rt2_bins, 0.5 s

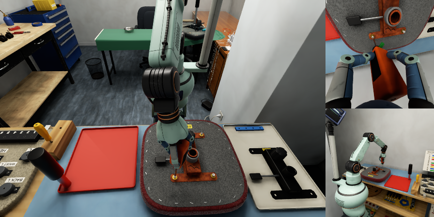R 605 -22 233, 19 20 -96, 54 79 28, 38, tips 0 -21 144, 21 14 145, -30 16 146. Base. Camera 866 -80 679, -73 2 -68, 2 100 1

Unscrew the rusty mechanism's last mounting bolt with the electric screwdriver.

0 128 128 128 128 128 128 213 128 128 128 128 128 128 128 128 128 128 128 128
